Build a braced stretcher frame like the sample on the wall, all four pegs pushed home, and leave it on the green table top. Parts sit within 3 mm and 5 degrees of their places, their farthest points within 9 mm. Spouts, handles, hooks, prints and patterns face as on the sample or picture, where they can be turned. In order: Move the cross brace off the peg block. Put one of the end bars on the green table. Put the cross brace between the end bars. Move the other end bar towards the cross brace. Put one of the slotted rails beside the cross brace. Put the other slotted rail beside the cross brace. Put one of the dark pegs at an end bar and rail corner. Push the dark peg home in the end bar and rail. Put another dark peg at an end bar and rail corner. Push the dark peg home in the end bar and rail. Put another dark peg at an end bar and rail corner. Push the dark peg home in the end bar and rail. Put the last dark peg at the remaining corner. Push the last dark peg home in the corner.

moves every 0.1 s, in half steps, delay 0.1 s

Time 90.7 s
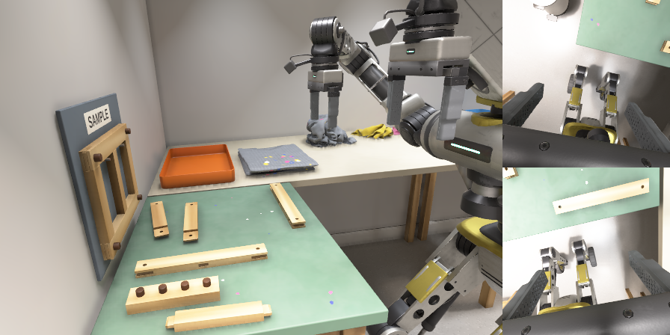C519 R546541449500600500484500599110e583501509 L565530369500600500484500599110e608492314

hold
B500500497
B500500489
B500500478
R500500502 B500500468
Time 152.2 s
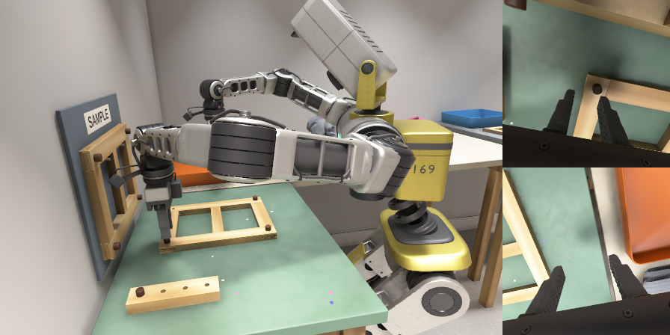C519 R471574491500600500485500599060e528519535 L451590401500600500484500599032e501530344

L519500392
L487500391498500500500
L463500391e527508471
L456502400
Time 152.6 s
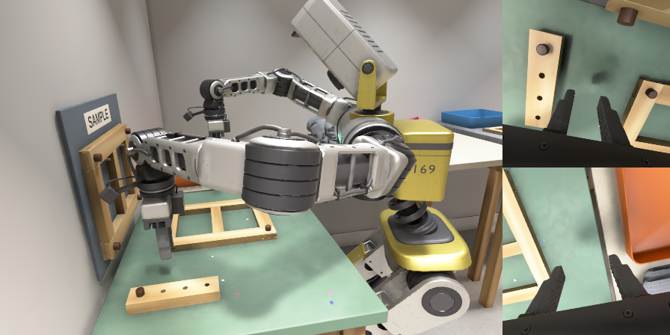C519 R471574491500600500485500599060e528519535 L453590377500600500484500599032e511533332

L463500429
L478502460
L490500483
hold
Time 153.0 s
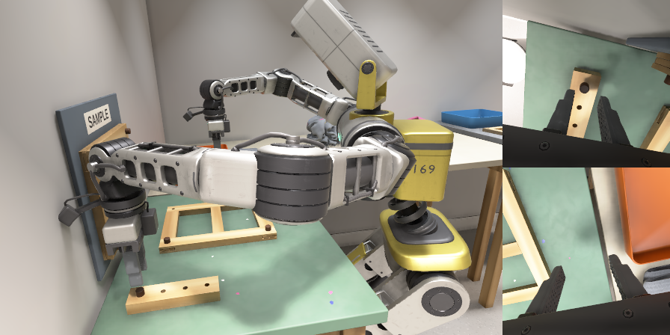C519 R471574491500600500485500599060e528519535 L446590364500600500484500599032e511534331

hold
hold
L500518502
L500536502
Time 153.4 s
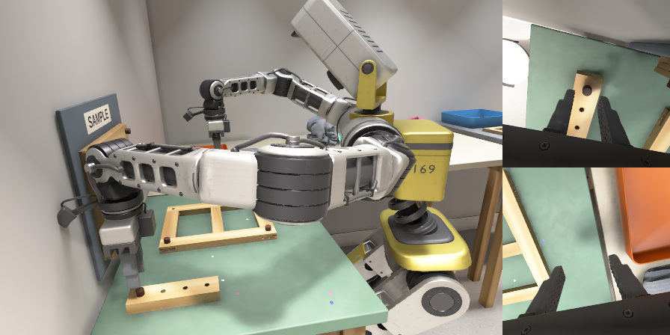C519 R471574491500600500485500599060e528519535 L446591364500600500484500599032e511535331

L500540502
L500530502
L500516500
L500508500500500500468
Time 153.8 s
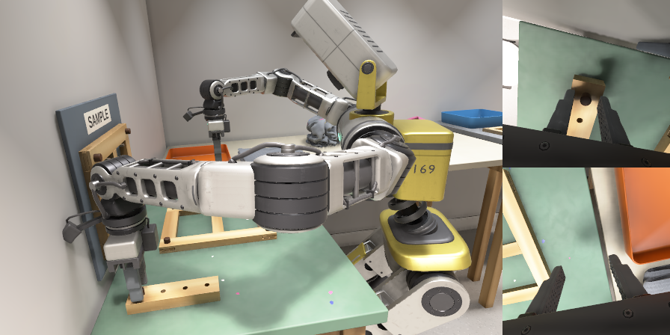C519 R471574491500600500485500599060e528519535 L446598364500600500484500599032e510537331

L500502500
hold
hold
L500498500
L500488500
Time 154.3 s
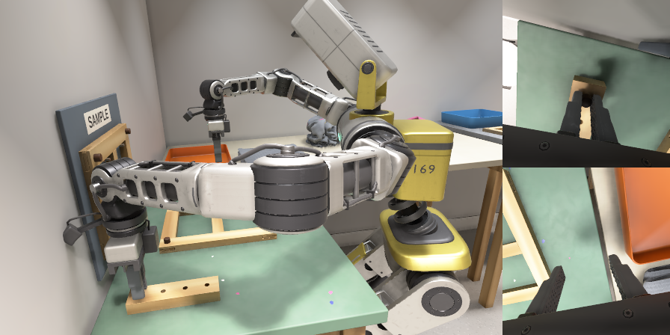C519 R471574491500600500485500599060e528519535 L446598364500600500484500599013e510537331

L500476500
L500464500
L500456500
L501468508
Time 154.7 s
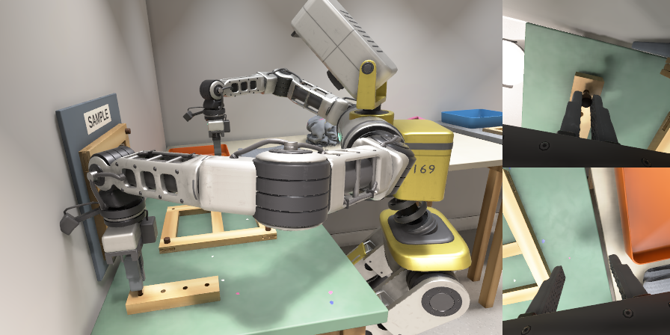C519 R471574491500600500485500599060e528519535 L446590364500600500484500599013e511535331

L504488522e497488506
L512498555e487486515
L517500587e478484526
L519500611e470484537
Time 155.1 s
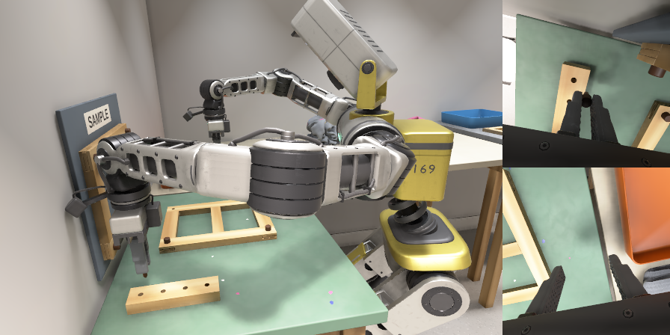C519 R471574491500600500485500599060e528519535 L449589375500600499484501599013e508532335

L522500620e464484546
L524500622e461484554
L520500623e458486564
L508500622e455488577
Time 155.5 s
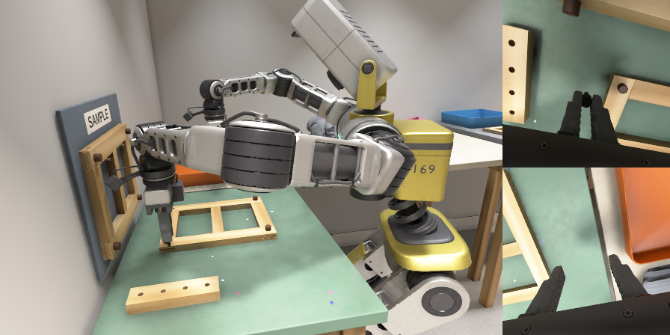C519 R471574491500600500485500599060e528519535 L453589402500600499484501599013e500529347

L494502621e457488589
L476500619e458494603
L464500618e463504612
L457500617e470510622
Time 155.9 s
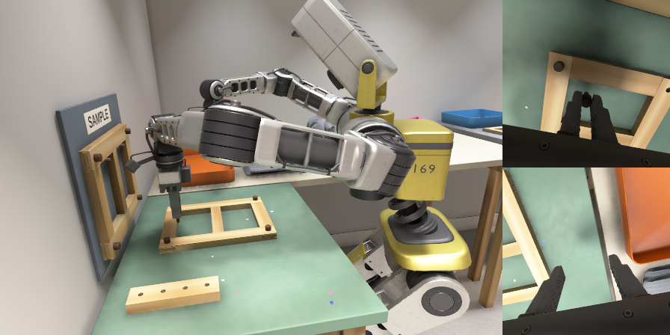C519 R471574491500600500485500599060e528519535 L449589428500600499484501599013e490528370

L457500615e480516627
L460500604e492520623
L465502588
L477506553
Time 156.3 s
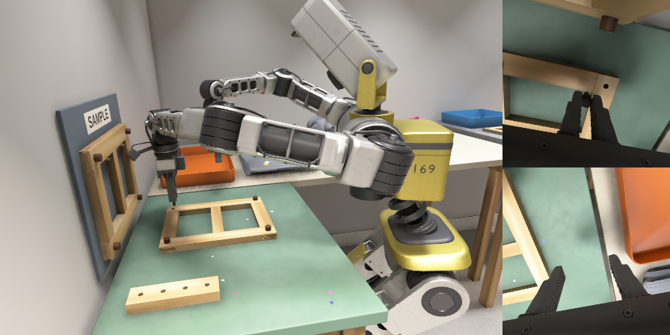C519 R471574491500600500485500599060e528519535 L441589451501600500484500599013e488532397

L490510521
L494508503
hold
hold
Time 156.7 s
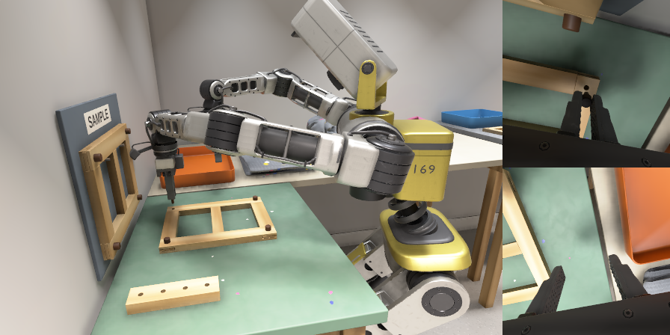C519 R471574491500600500485500599060e528519535 L440591454500600500484500599013e488534401

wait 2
L498512500
L498524500
L498524500
L500516498
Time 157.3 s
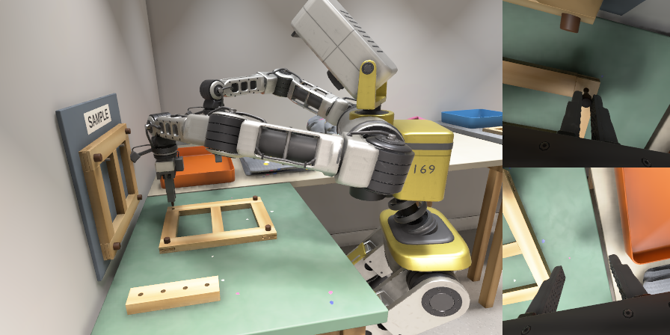C519 R471574491500600500485500599060e528519535 L439594454500600500484500599013e488536401

L500512498
L500514498
L498518498
L498526498
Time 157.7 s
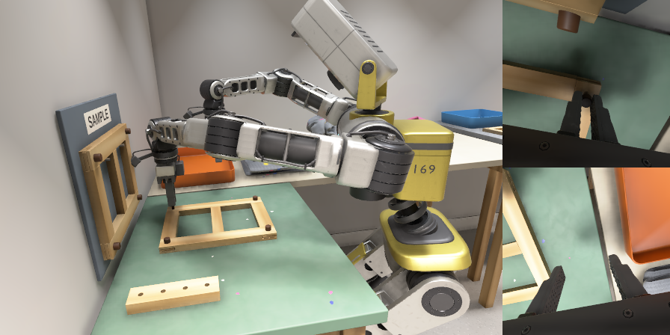C519 R471574491500600500485500599060e528519535 L439595454500600500484500599013e488537400

hold
L500522498
hold
hold
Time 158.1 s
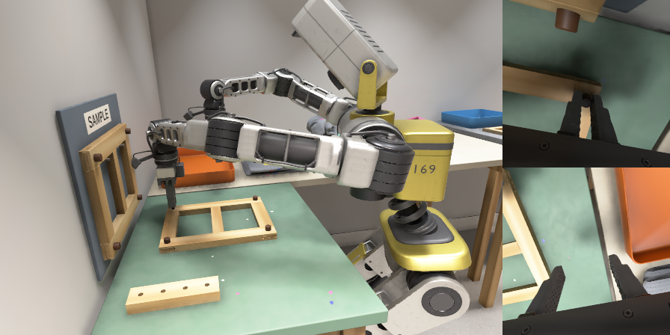C519 R471574491500600500485500599060e528519535 L439597454499600500484500599013e488537400

L498508498
L498502498500502498510
L500500498500502500509
L500500498500500500500
hold
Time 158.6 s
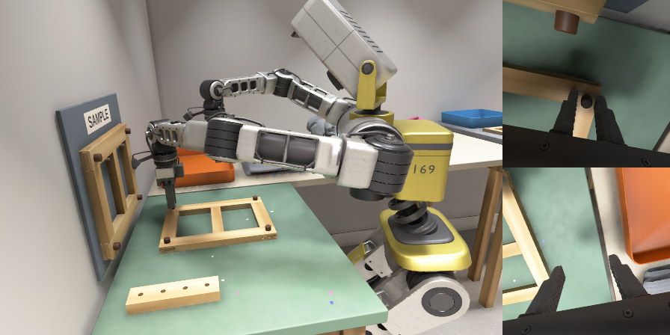C519 R471574491500600500485500599060e528519535 L439597454500600500485500599022e488537400

L500496502
L500488502
L500480502
L500484502
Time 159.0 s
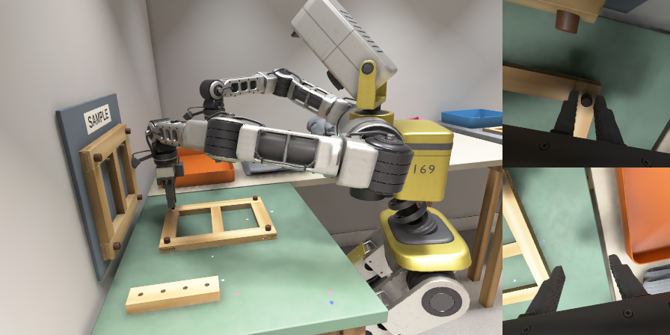C519 R471574491500600500485500599060e528519535 L439596454500600500485500599022e488537400

hold
L500500500
L500500500500500500478
hold
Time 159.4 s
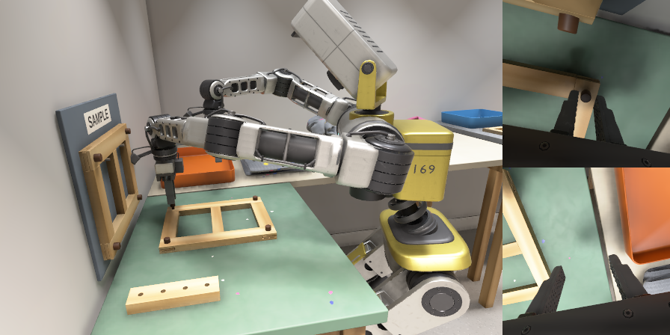C519 R471574491500600500485500599060e528519535 L439594454500600500485500599022e488536401

hold
hold
L502502500
L502510500
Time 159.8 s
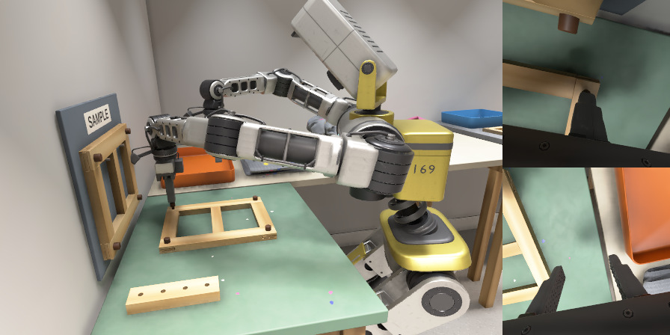C519 R471574491500600500485500599060e528519535 L439594454500600500485500599000e488536401

L500518498
L498524498
L498534498
L500544498e498514500
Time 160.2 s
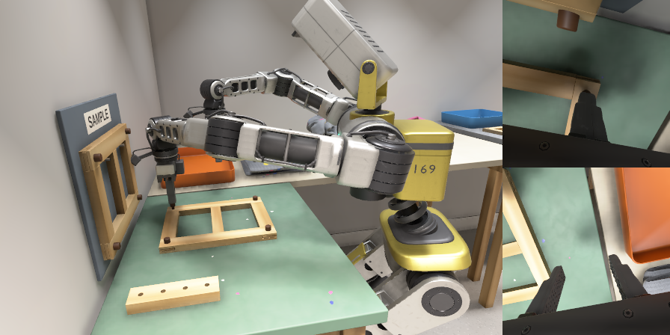C519 R471574490500600500485500599060e528519535 L439595454499600501485499599000e488537400

L500554498e498516502
L500556498
hold
hold
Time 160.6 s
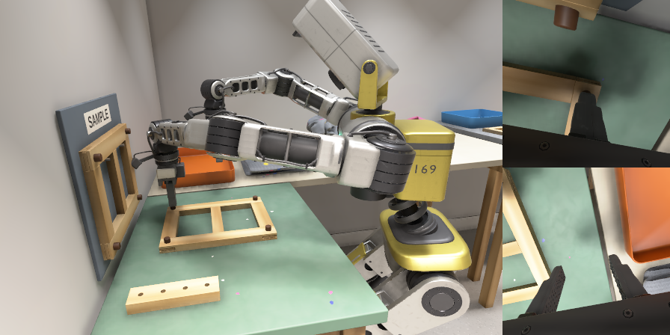C519 R471574490500600500485500599060e528519535 L440597454499600501484499599000e488537400

L500516498
L500498500
L500488500
L502476498
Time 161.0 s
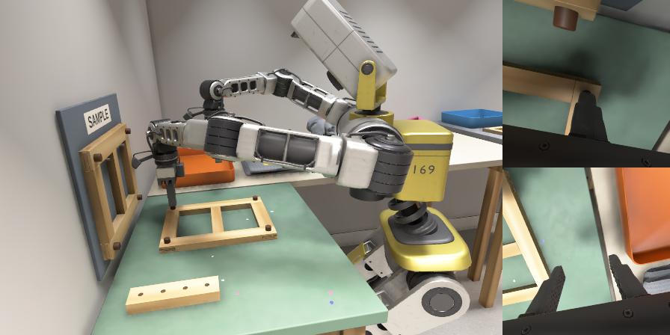C519 R471574491500600500485500599060e528519535 L440596454500600500485500599000e488537401

L505456487
L509440473500500500540
L519434450500500500540
L527438431500500500540e508450415
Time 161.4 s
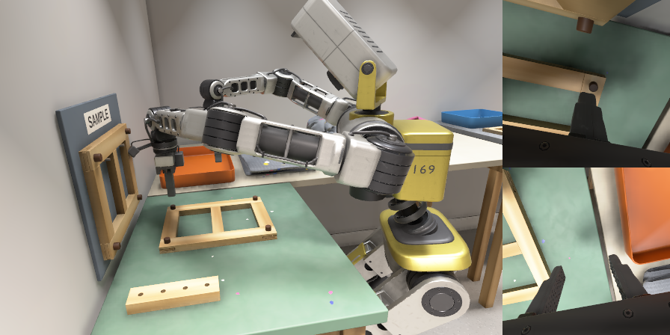C519 R471574491500600500485500599060e528519535 L441586450500600500485500599000e488532397

L528446423500500500540
L529456431500500498540
L521472452500500498540
L510486475500500500520
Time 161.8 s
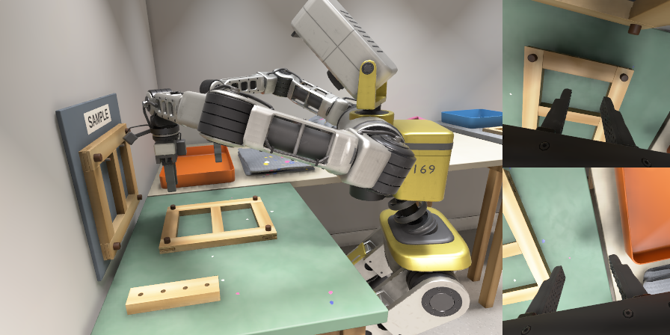C519 R471574491500600500485500599060e528519535 L447575435500600501485499599054e490523378

L503496490
hold
hold
hold
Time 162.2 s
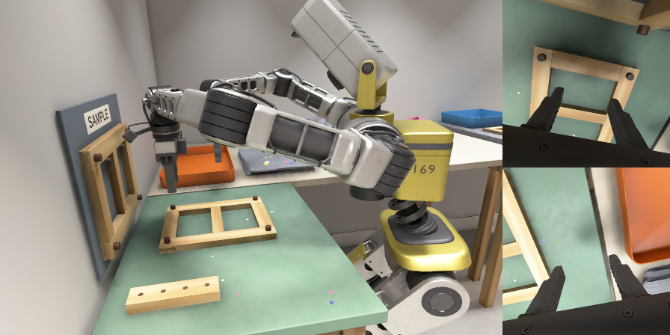C519 R471574491500600500485500599060e528519535 L448574432500600501485499599060e491522374

hold
hold
hold
hold
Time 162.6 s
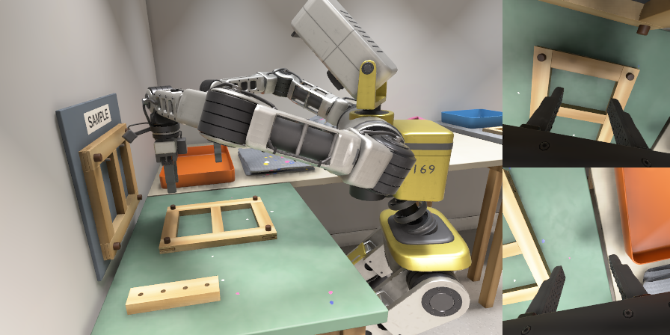C519 R471574491500600500485500599060e528519535 L448574433500600500485500599060e491522374

hold
hold
hold
hold
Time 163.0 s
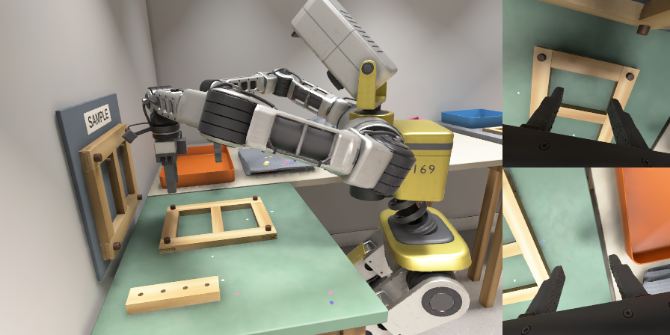C519 R471574491500600500485500599060e528519535 L448574433500600500485500599060e491522374

done
